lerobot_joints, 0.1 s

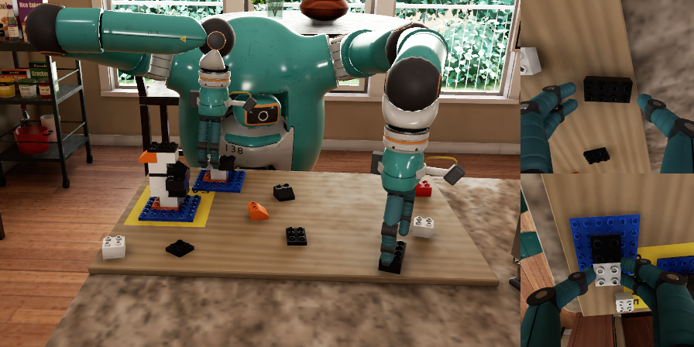R joints 121 58 -76 126 107 -89 101, 360 -86 65, 1 -6 -100, 99 -12 2, 25, tips 0 -21 144, 12 21 146, -12 21 146. L joints 121 40 -101 39 -63 88 -2, 671 198 50, -1 -1 -100, 92 -39 0, 75, tips 0 47 145, 12 -46 147, -12 -45 147. Torso joints 420. Base. Camera 1361 -25 438, -93 3 -38, 3 100 1
{"right_j1.pos": 120.7, "right_j2.pos": 57.8, "right_j3.pos": -76.0, "right_j4.pos": 125.5, "right_j5.pos": 107.0, "right_j6.pos": -89.1, "right_j7.pos": 100.8, "right_grip.pos": 20, "right_thumb_x.pos": 0.0, "right_thumb_y.pos": -21.1, "right_thumb_z.pos": 144.3, "right_index_x.pos": 11.5, "right_index_y.pos": 21.3, "right_index_z.pos": 145.7, "right_middle_x.pos": -11.5, "right_middle_y.pos": 21.4, "right_middle_z.pos": 146.1, "left_j1.pos": 121.3, "left_j2.pos": 40.4, "left_j3.pos": -101.0, "left_j4.pos": 38.8, "left_j5.pos": -63.0, "left_j6.pos": 87.7, "left_j7.pos": -1.7, "left_grip.pos": 60, "left_thumb_x.pos": 0.0, "left_thumb_y.pos": 46.8, "left_thumb_z.pos": 145.4, "left_index_x.pos": 11.5, "left_index_y.pos": -45.7, "left_index_z.pos": 146.7, "left_middle_x.pos": -11.5, "left_middle_y.pos": -45.4, "left_middle_z.pos": 146.8, "t1.pos": 420.3, "forward.pos": 0.0, "left.pos": 0.0, "turn_left.pos": 0.0}

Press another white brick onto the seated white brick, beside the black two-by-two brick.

{"right_j1.pos": 120.3, "right_j2.pos": 57.0, "right_j3.pos": -76.7, "right_j4.pos": 124.9, "right_j5.pos": 106.6, "right_j6.pos": -89.3, "right_j7.pos": 100.8, "right_grip.pos": 8, "right_thumb_x.pos": 0.0, "right_thumb_y.pos": 1.7, "right_thumb_z.pos": 133.7, "right_index_x.pos": 11.5, "right_index_y.pos": 1.5, "right_index_z.pos": 138.9, "right_middle_x.pos": -11.5, "right_middle_y.pos": 1.5, "right_middle_z.pos": 139.1, "left_j1.pos": 121.3, "left_j2.pos": 40.2, "left_j3.pos": -101.0, "left_j4.pos": 38.4, "left_j5.pos": -62.9, "left_j6.pos": 87.9, "left_j7.pos": -2.0, "left_grip.pos": 59, "left_thumb_x.pos": 0.0, "left_thumb_y.pos": 46.9, "left_thumb_z.pos": 145.4, "left_index_x.pos": 11.5, "left_index_y.pos": -45.6, "left_index_z.pos": 146.7, "left_middle_x.pos": -11.5, "left_middle_y.pos": -45.3, "left_middle_z.pos": 146.9, "t1.pos": 420.1, "forward.pos": -0.2, "left.pos": 0.0, "turn_left.pos": 0.0}
